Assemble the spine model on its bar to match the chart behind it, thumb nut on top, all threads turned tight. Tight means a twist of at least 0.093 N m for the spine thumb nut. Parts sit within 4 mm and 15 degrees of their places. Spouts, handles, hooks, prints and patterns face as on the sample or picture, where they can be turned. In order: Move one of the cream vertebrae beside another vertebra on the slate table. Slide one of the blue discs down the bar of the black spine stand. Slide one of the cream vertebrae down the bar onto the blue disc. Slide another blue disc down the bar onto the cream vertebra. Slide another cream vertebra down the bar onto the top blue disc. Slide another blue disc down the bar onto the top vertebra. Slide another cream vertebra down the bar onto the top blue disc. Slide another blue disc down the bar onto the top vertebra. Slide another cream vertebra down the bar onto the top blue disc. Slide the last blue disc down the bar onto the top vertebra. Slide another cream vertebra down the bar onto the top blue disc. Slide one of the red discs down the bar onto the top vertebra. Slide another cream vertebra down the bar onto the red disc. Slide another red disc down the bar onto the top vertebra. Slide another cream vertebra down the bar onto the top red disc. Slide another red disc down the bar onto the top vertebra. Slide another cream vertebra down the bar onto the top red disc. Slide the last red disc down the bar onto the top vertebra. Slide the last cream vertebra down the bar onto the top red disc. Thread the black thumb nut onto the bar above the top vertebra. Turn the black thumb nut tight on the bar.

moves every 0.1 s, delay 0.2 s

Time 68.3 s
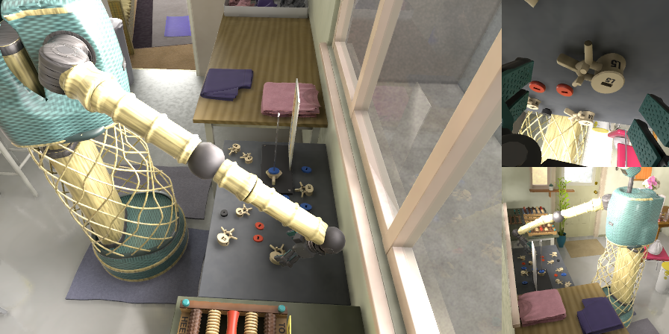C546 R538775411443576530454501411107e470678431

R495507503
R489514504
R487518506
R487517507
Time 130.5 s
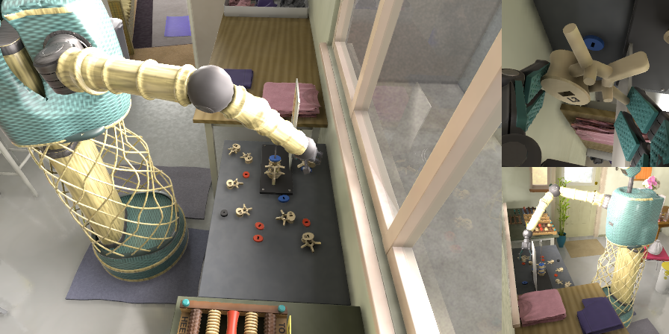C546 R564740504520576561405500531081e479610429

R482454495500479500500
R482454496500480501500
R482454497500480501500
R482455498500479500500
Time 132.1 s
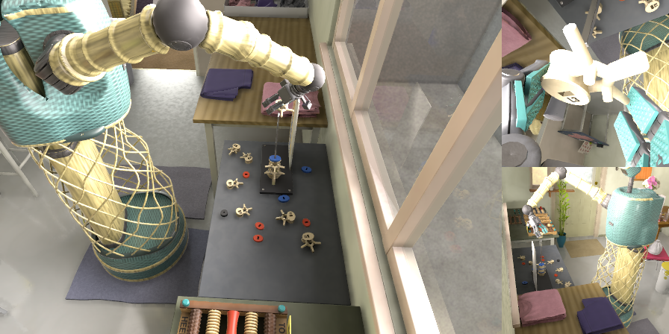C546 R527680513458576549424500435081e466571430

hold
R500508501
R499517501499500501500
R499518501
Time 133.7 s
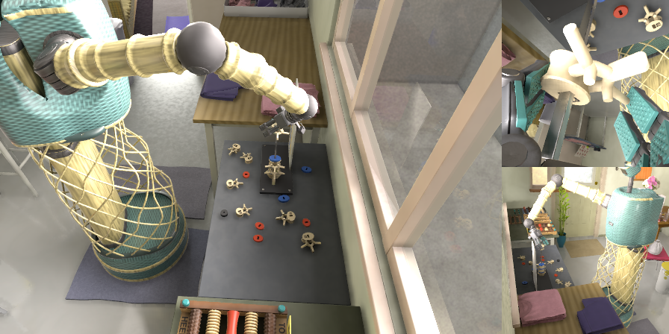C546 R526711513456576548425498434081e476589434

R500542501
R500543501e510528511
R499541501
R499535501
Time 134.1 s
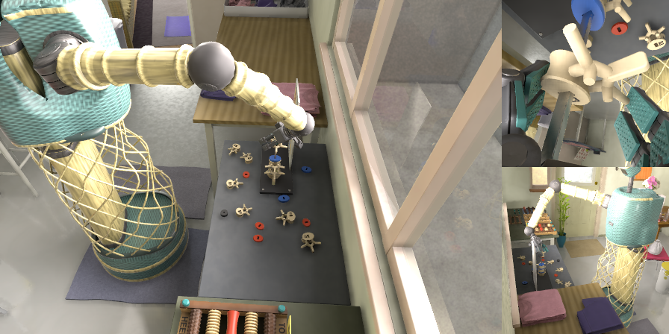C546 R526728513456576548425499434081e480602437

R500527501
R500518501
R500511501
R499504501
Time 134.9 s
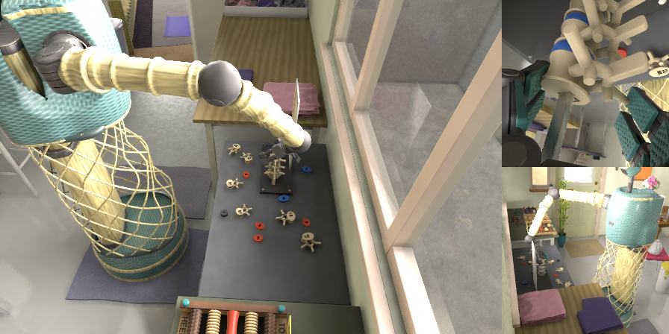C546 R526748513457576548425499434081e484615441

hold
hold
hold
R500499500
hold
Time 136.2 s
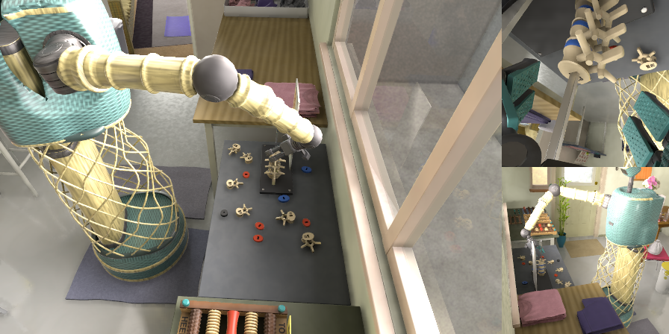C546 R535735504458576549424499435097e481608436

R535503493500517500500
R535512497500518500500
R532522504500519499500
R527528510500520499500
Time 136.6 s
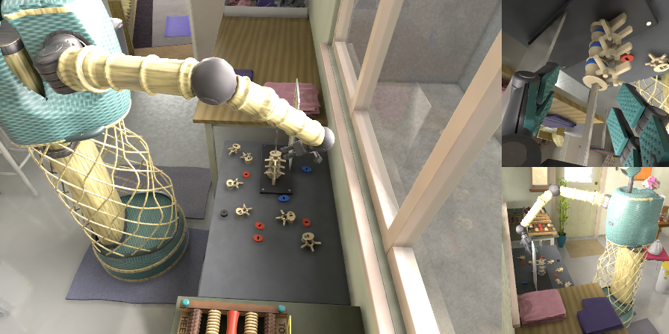C546 R549731499468576557412499452064e481611434

R521532514500520499500
R516533517500519499500
R514533519500519499500
R512533521500520499500
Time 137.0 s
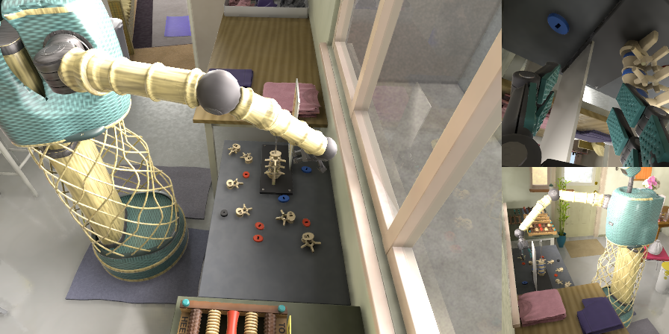C546 R561742503485576563402499478064e483621437

R509534522500520499500
R508533523500519499500
R508532523499518500500
R507531523499517500500
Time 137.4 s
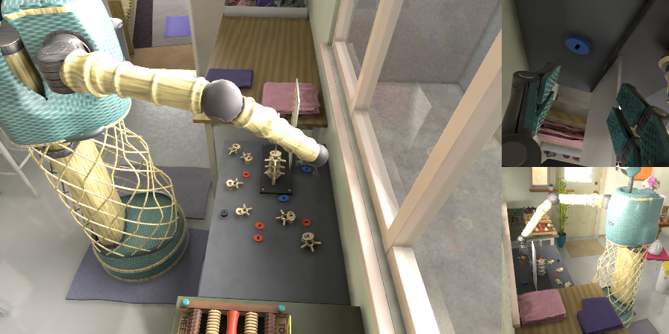C546 R567756511503576565400499506064e484630441

R505528521500514499500
R503524517500509499500
R502516512
R501507506
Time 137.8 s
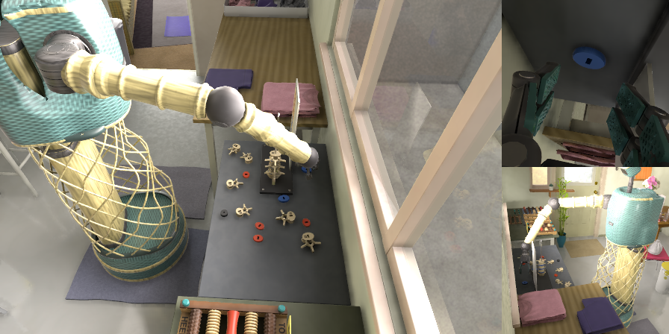C546 R570769520518576562404498530064e486639447

R499502502500501500500
hold
hold
hold
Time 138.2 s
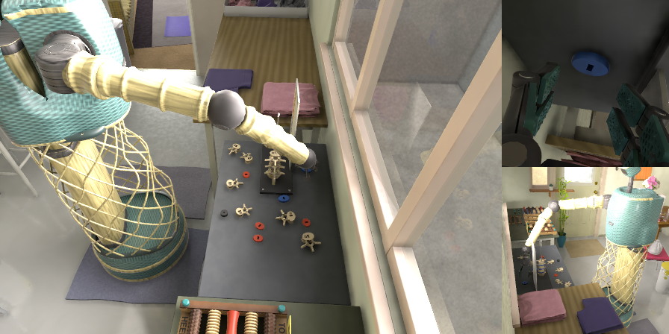C546 R571774523520576561406499533064e486643449

R503508507
R505516513
R504520516
R504518515
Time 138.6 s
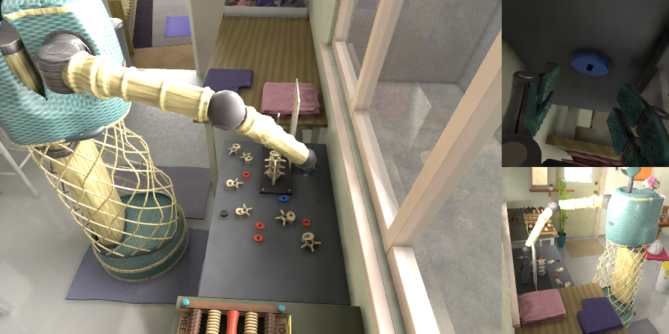C546 R572775524521576561406499533064e486644450

R503514512
R502510509
R501505505
R500502502
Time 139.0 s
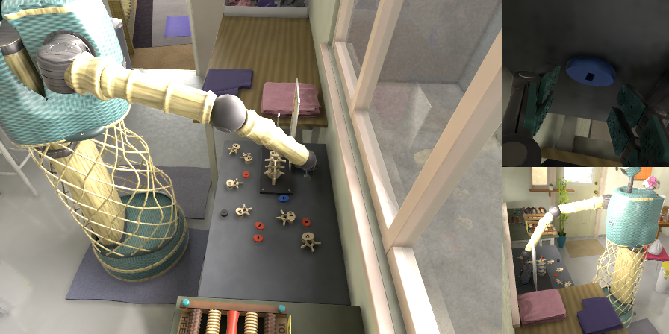C546 R573783530520576561406498533064e486653458

hold
R500499500500500499483
R500500501
R500500501500500500500
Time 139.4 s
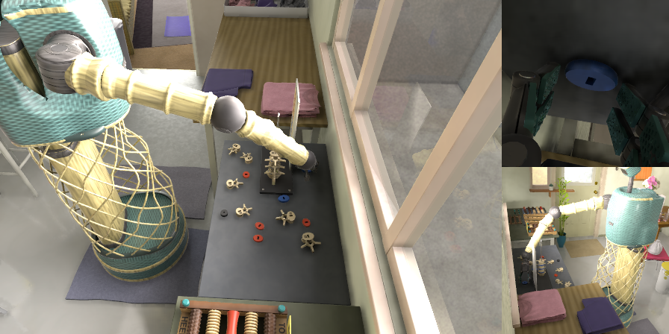C546 R574784531520576561406499533064e486654460

hold
hold
hold
R502488498e503487500
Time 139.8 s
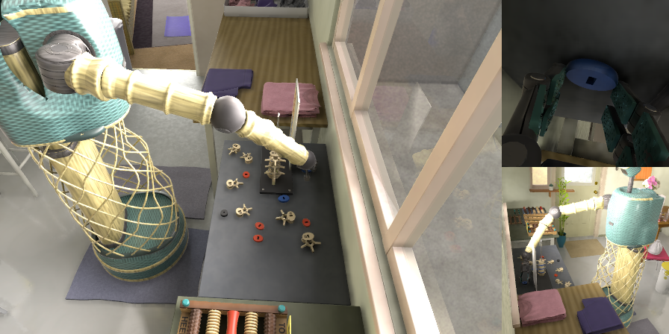C546 R574784531521576561406499533052e486655459

R505474494
R507460487500501500500
R507454483500503500500
R507456481500508500500
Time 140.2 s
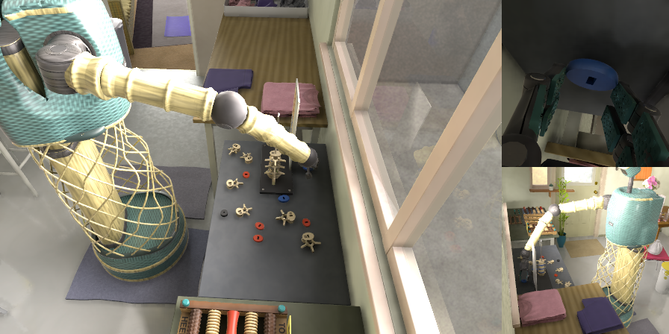C546 R575777529521576561406499534052e487649458

R505463483500513501500
R503470485500517501500
R502473486500518500500
R501475487500519500500
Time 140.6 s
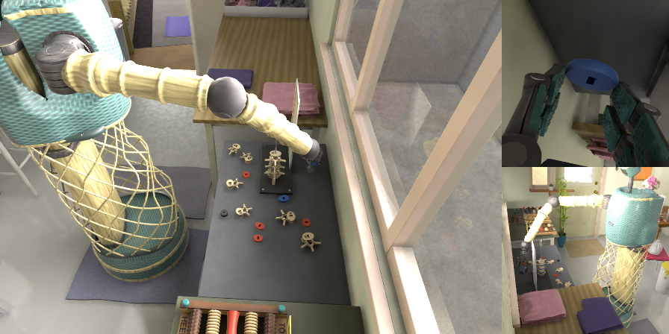C546 R578760522530576557412499547052e487632449

R501475487500519500500
R500476487499519500500
R500476487499519500500
R499476487500519500500
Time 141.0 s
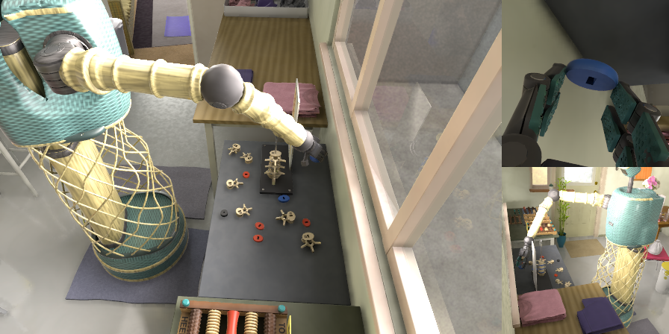C546 R578750516543576548426499568052e485619443

R499475487500520500500
R498475487500519500500e496472502
R498475488499519500500e496474503
R497475489499519500500e496475505
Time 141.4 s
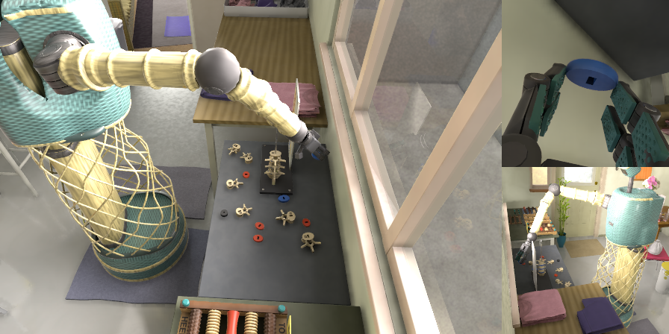C546 R578738509557576532452499588052e483607442

R497476488500520500500
R497475488500520500500
R497475489500519500500
R496475490499519500500
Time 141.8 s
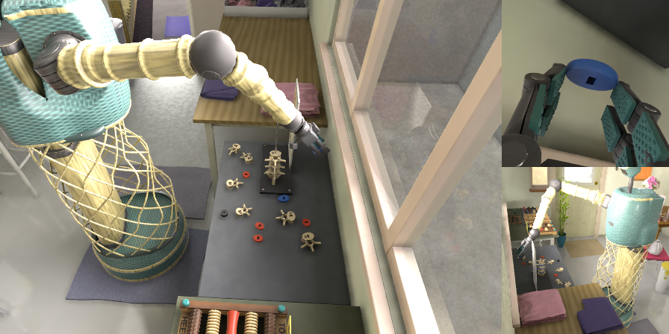C546 R577729505563576516476499597052e481596442

R495475490499519501500
R495475490500520501500e496479510
R495474490500520500500
R494475491499520500500
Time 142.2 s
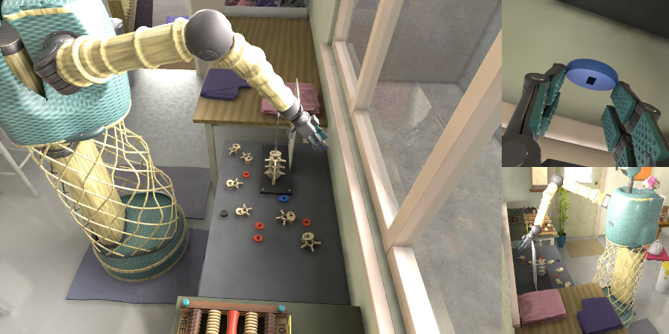C546 R575717499564576495508499600052e479586446

R494475492499519500500
R493474493500519500500
R493473494500520500500
R492474495500520500500
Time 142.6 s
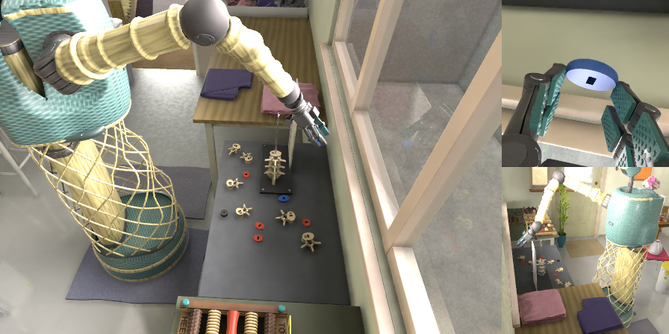C546 R572707494560576477537499593052e477577450

R492475496500519500500
R491475497500519501500
R490474499500520501500
R488475502499520500500
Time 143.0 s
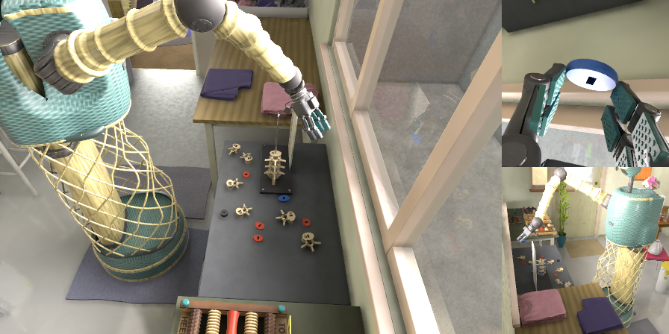C546 R568696491551577461562499579052e475571453

R486476505499520500500
R485478508500520500500
R484480511500519500500
R482484513500519500500
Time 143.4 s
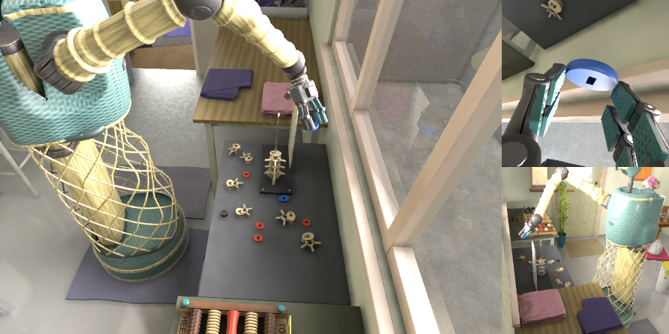C546 R562685492537577447582500557052e473566458

R481488515500520500500
R479491517500520501500
R478494518500519501500
R477497519500519500500
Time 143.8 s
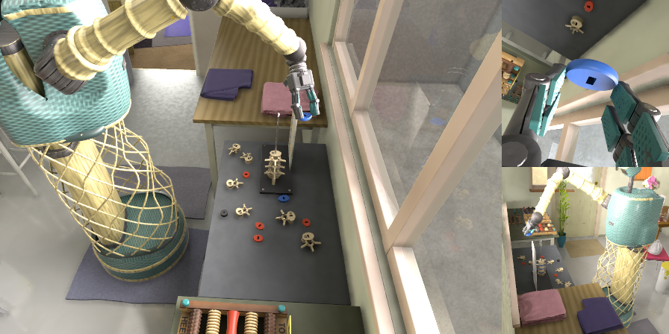C546 R555679496523577440594499534052e473563465

R475499520500519500500
R470502522500516500500
R467503523500512500500
R470504520500507500500
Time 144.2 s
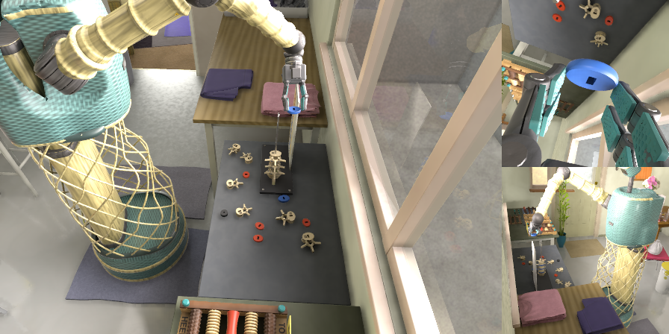C546 R543677505502577436600500503052e474563472

R477503515501503501500
R487503509
hold
R500501500500500500500
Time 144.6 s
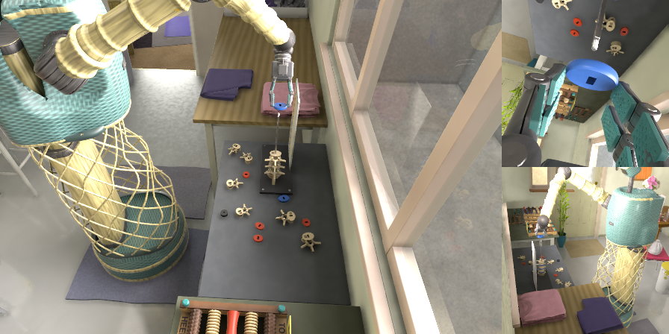C546 R532679512497577436600500495052e473562476

hold
R500501501
R500508501
R500517500
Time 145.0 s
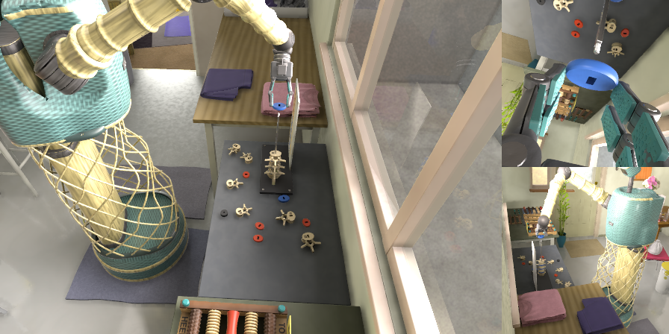C546 R532679512496577436600500494052e473562476

R500518500
R500514500
R499512500
R499513500
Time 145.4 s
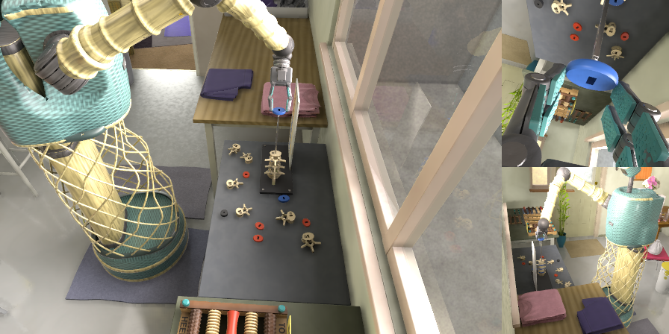C546 R532685512496577436600500494052e475565477

R500518501
R500524501
R500533500
R500539500
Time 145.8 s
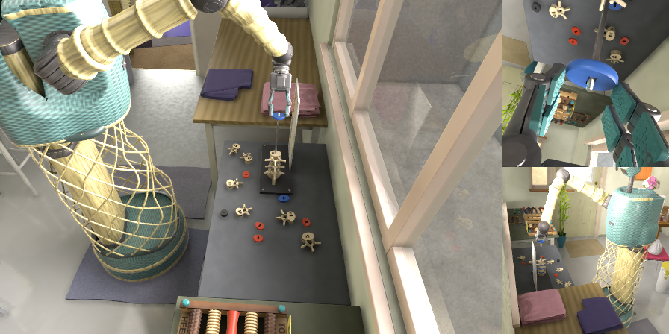C546 R531693512496577436600500495052e477569478

R500544501
R500544501
R500544500
R500543500
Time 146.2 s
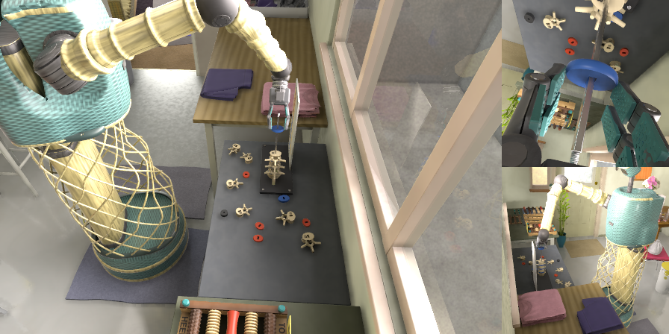C546 R532708512496577436600500494052e482580481

R499543501
R499541501
R499536500
R500528500
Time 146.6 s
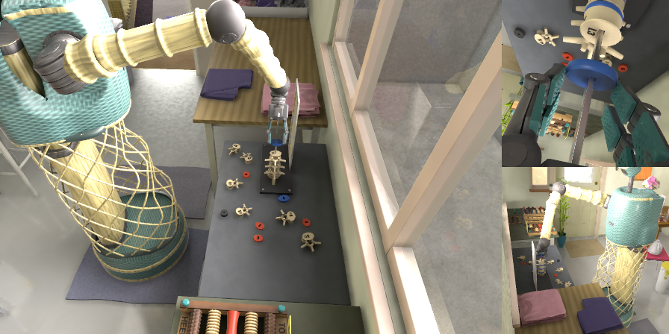C546 R532729512496577436600500494052e486593485

R499519500
R500511500
R500505501
hold
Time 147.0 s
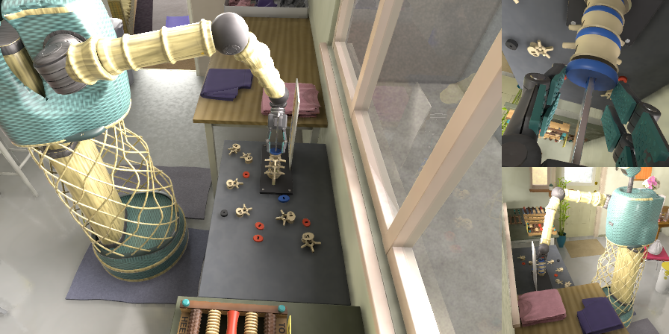C546 R532740512496577436600500494052e488603488

hold
R499501500500500500515
hold
hold
hold
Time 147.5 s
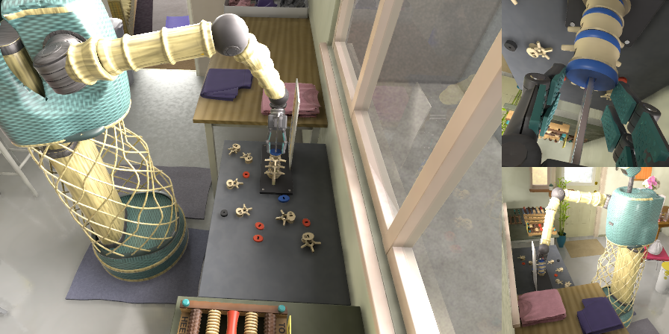C546 R532741512496577436600500494054e488604488

R500493506
R501482515
R501472522e496483512
R501468526e495481514
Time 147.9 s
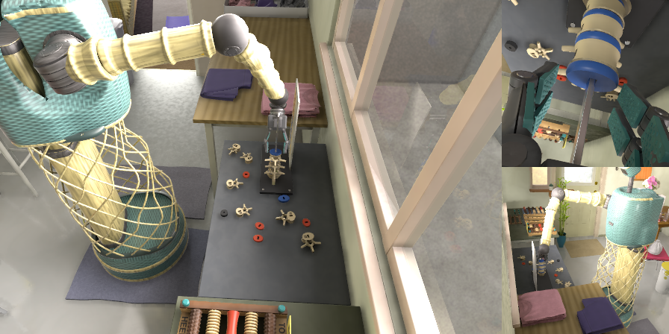C546 R532740513496577436600500494067e488604488

R500466521
R499465509
R499462493
R498458479
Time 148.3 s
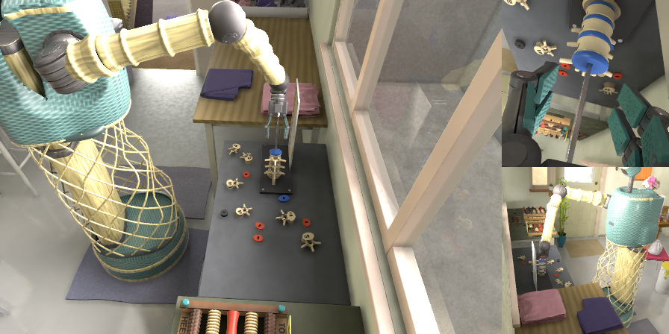C546 R532729522497577436600500495067e486595493

R499457469500499500500
R501460463500498500500
R505465458500497501500
R508470454499497501500
